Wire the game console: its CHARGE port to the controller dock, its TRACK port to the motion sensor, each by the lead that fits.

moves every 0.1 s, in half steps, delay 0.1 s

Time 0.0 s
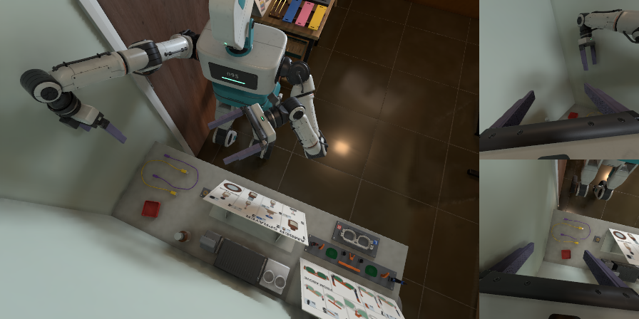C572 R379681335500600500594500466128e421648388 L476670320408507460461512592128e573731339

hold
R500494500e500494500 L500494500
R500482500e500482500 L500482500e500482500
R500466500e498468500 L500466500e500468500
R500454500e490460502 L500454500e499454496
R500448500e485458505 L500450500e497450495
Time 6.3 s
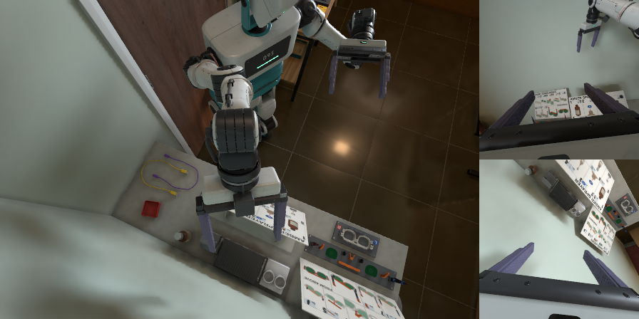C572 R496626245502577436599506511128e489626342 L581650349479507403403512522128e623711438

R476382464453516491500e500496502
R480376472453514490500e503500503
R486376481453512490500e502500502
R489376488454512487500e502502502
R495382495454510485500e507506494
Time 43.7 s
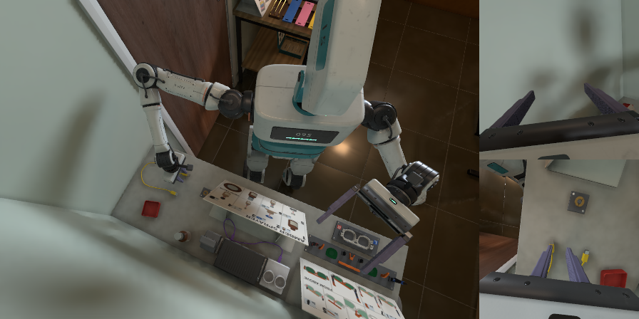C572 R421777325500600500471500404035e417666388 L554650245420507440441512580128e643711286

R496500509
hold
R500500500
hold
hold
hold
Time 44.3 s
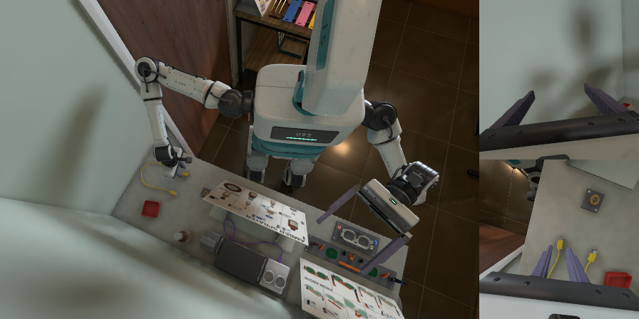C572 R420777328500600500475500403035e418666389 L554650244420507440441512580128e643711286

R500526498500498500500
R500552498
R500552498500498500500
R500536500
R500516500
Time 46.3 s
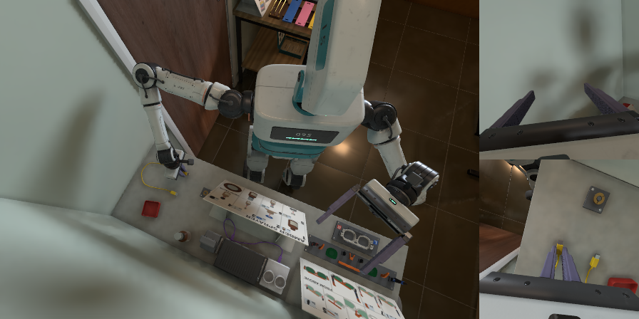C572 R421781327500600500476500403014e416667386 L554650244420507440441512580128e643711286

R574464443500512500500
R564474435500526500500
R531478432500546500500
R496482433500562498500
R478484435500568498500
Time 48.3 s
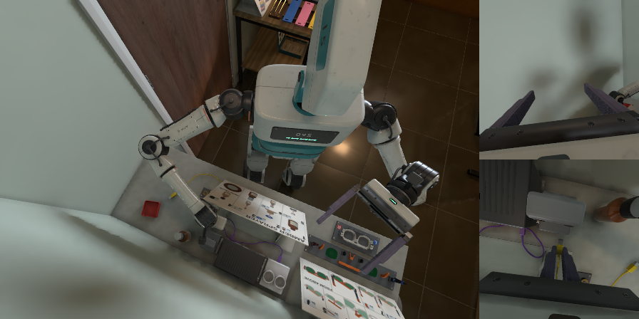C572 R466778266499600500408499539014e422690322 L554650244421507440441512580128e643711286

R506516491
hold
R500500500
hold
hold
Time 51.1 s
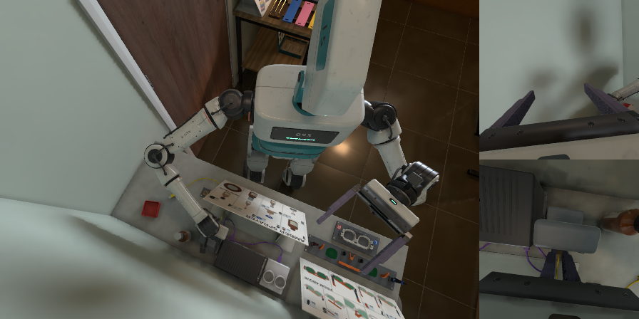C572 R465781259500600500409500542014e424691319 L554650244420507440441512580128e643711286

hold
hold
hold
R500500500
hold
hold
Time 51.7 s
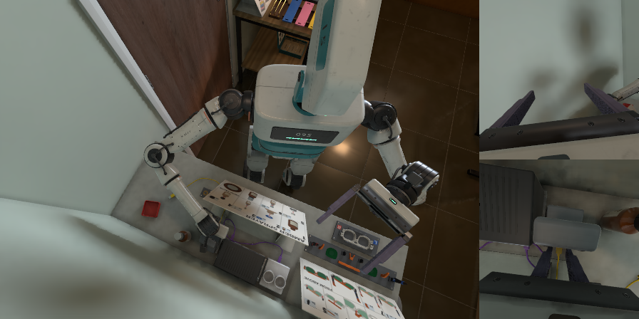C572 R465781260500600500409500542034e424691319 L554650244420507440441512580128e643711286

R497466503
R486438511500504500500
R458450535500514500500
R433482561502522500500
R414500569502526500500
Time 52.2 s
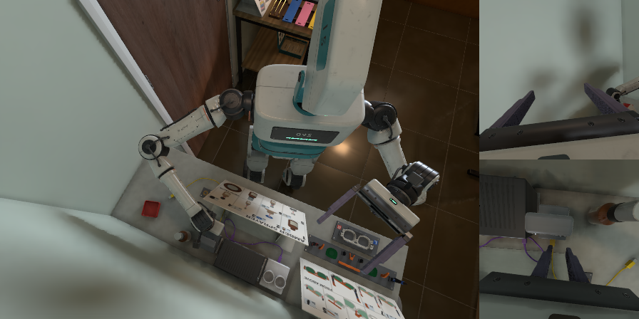C572 R459772265500600499412500548034e420687324 L554650244420507440441512580128e643711286

R409506564500526500500
R409510562500526500500
R408510560502526500500
R407510563502526500500
R407510561502526500500
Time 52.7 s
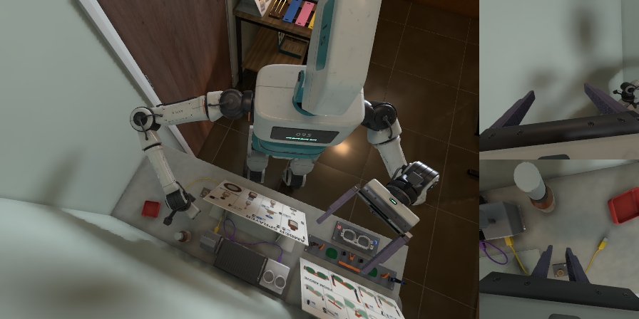C572 R435774284500600500427500568034e412682349 L554650244420507440441512580128e643711286

R407512563500526502500
R410512560500524502500
R425508551500520500500
R445506538500516500500
R470504521
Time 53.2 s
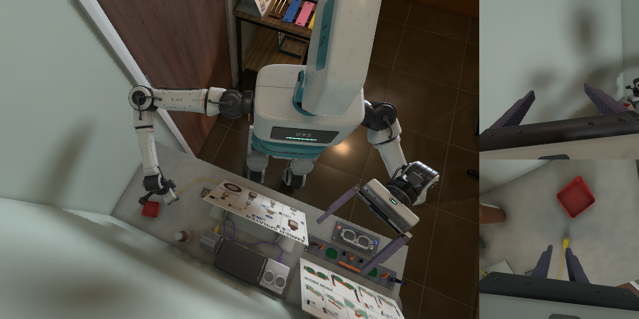C572 R411777300500600500444500583034e411675367 L554650244420507440441512580128e643711286

hold
hold
hold
hold
R500526498
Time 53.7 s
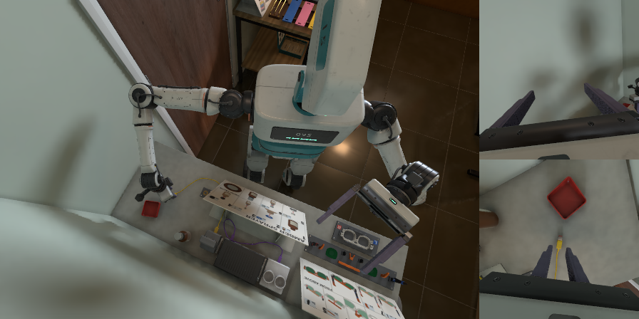C572 R410777301500600500445500584034e412675368 L554650244420507440441512580128e643711286

R500552498
R500552498
R500536500
R500518500500500500500
hold
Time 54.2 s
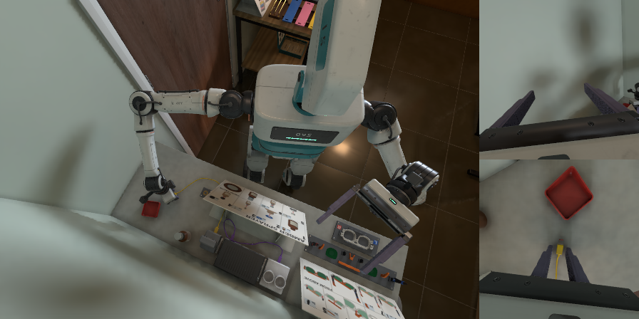C572 R410787301500600500445500583034e411678363 L554650244420507440441512580128e643711286

hold
hold
R500500500500500500466
hold
hold
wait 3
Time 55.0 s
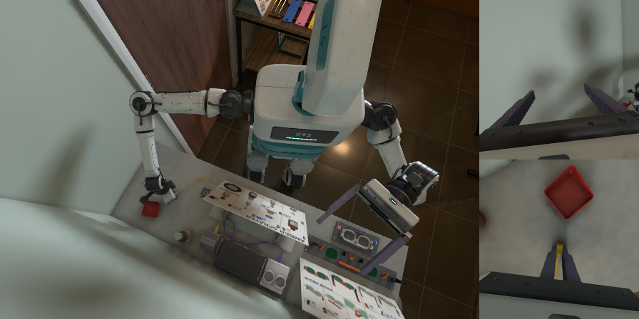C572 R410788301500600500445500583014e411678363 L554650244420507440441512580128e643711286

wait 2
R500468500
R500432500
R507408496
R518404488500498500500
R540414475502492500500
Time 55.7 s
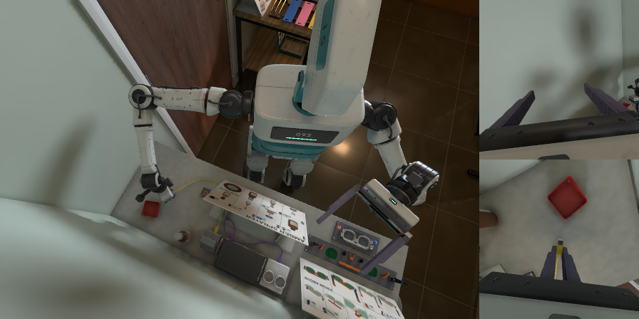C572 R411775301500600500445500583014e412674368 L554650244420507440441512580128e643711286

R562430462502490500500
R578446451502488500500
R585458447502486498500
R587464447500484498500
R589466446500486500500e503512428 Le500502500
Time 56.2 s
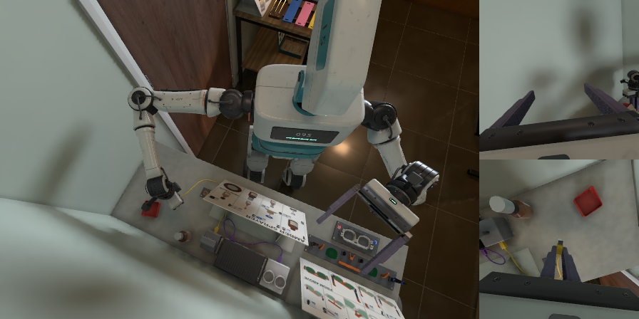C572 R429756288500600501436500577014e411677358 L554650244421507440441512580128e643711286

R589470446500486500500
R591472446500486500500
R594482450500484498500
R593486448500484498500
R596490449500486498500
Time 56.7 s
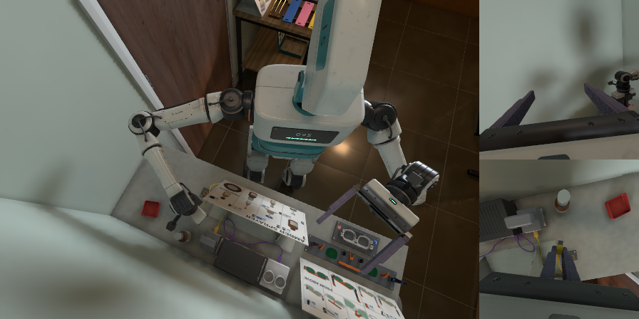C572 R454749273500600500426500567014e415680334 L554650244421507440441512580128e643711286

R596494449500486500500
R596498449498484500500
R596504451498484498500
R596510451500484498500e561502420
R596518453500484498500e569506422
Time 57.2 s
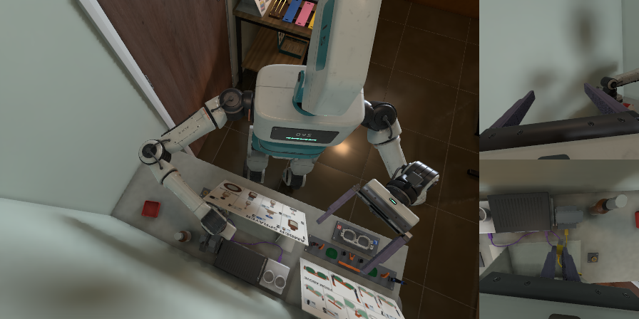C572 R479749259500600501417500556014e429683309 L554650244421507440441512580128e643711285

R594522453498484500500
R593528456498484498500
R590542461498486498500
R583556468498488498500
R571574479
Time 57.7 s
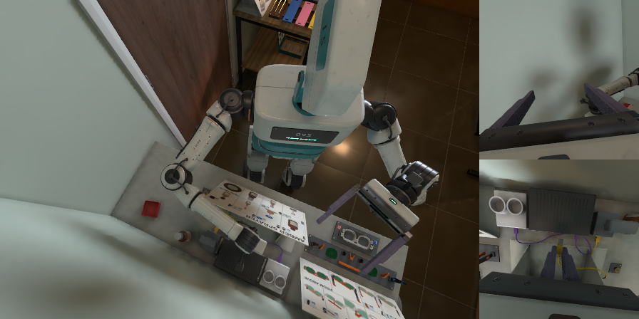C572 R504757246500600501410500543014e449688293 L554650244421507440441512580128e643711285

R557586488
R542584493
R530574496
R514556491
R501538487
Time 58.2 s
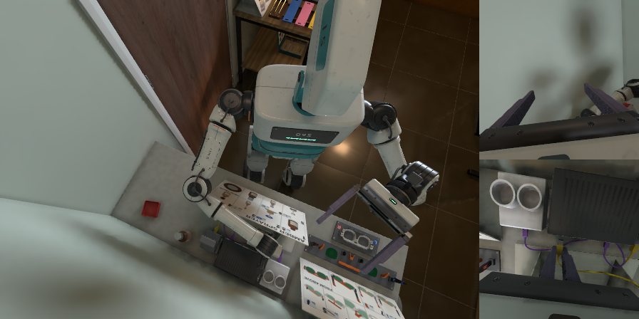C572 R517778243500600501409500541014e460698290 L554650244421507440441512580128e643711285

R498518490500500500500
hold
hold
hold
hold
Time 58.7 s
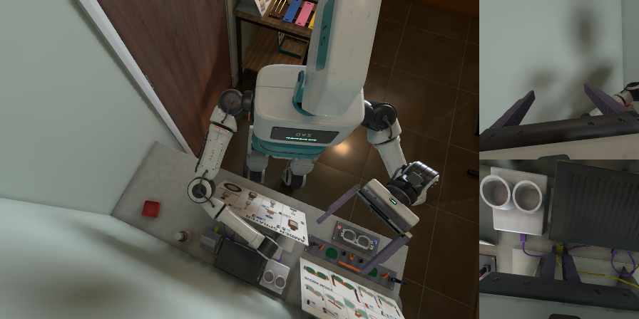C572 R517781241500600500409500541014e461699290 L554650244420507440441512580128e643711285

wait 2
R497500497
R496500491500498500500
R496500489
R495500487
R495500485
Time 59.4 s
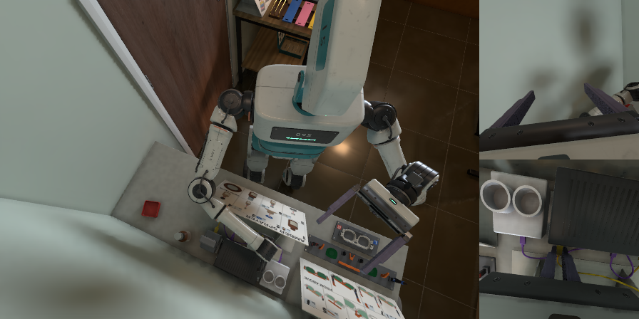C572 R516781239500600501409500541014e462699289 L554650244420507440441512580128e643711285

R495502485
R492502481497500503500
R492502479495500503500
R491502475
R488502472492502502500
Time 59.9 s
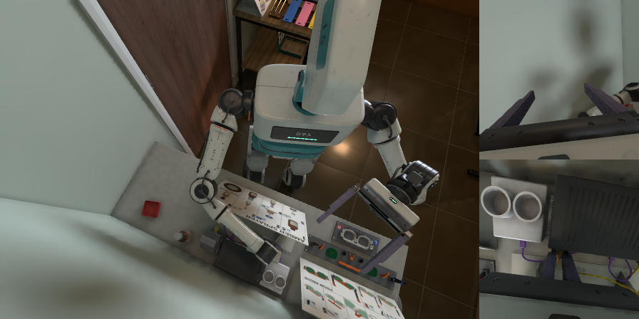C572 R515781237499600501409499540014e463699289 L554649245420507440441512580128e643711286

hold
R492502479
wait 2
R496502491496500501500
R500500502500500498500
R501500504
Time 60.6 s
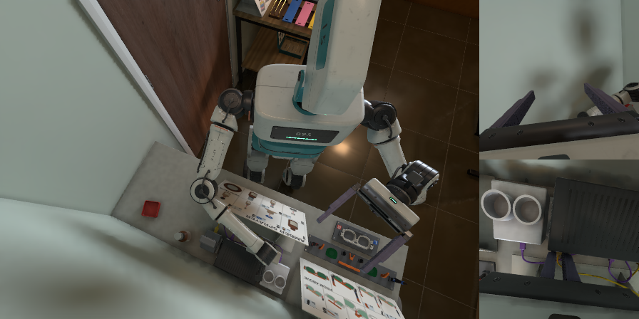C572 R515781237499600500409499541014e463699289 L554650245420507440441512580128e643711285

hold
hold
hold
R501500504502500500520
hold
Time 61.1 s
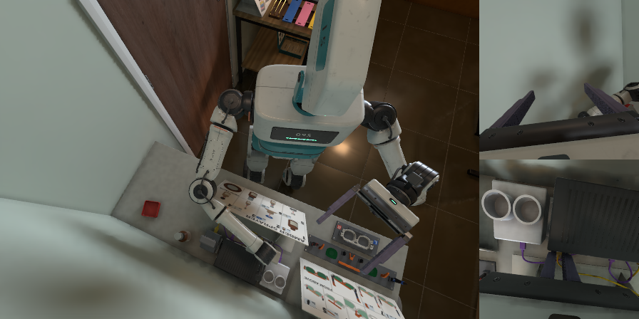C572 R515781237500600500409500541014e462699289 L554650244420507440441512580128e643711285

hold
hold
R500500500
hold
hold
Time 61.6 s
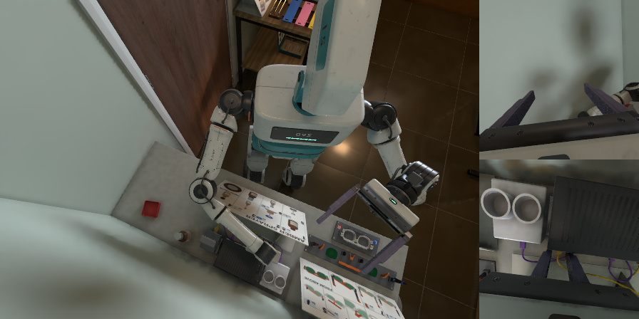C572 R515781237500600501409500541034e462699289 L554650244420507440441512580128e643711285

hold
R500474500
R500444500
R500422502
R503412505
R504408507
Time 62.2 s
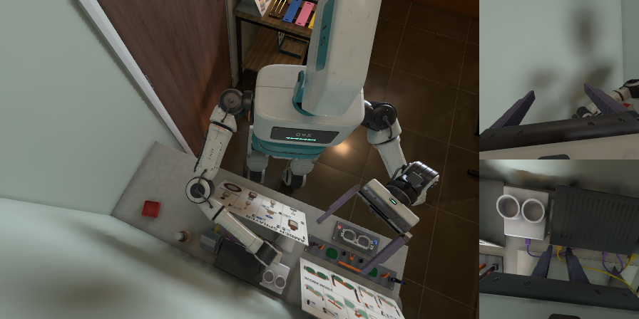C572 R515768238500600500409500541034e459692288 L554650244420507440441512580128e643711285

R504412507
R504428507
R501448506
R501472504
hold
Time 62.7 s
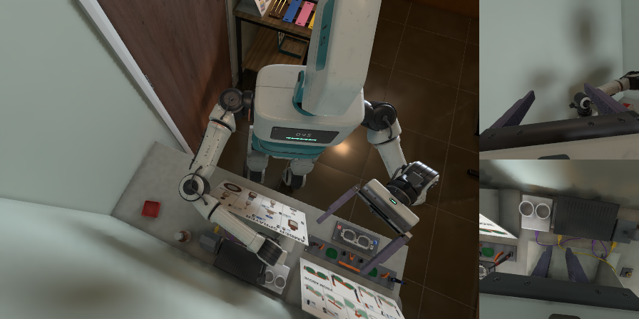C572 R516749239500600500409500541034e458684287 L554650244420507440441512580128e643711285

hold
hold
hold
hold
hold
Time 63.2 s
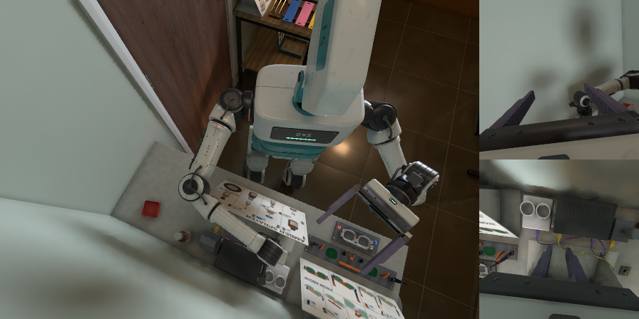C572 R516749240500600501409500541034e458684287 L554650244420507440441512580128e643711285

hold
hold
hold
hold
hold
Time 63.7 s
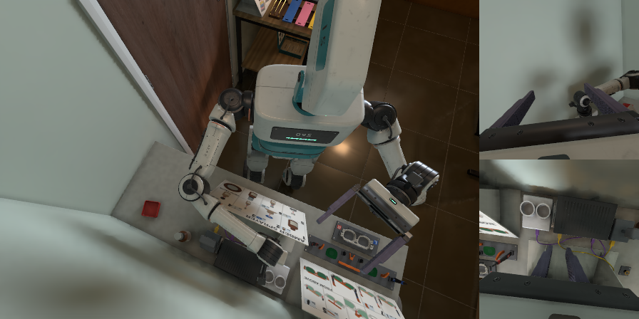C572 R516749240500600501409500541034e458684287 L554650244420507440441512580128e643711285

done
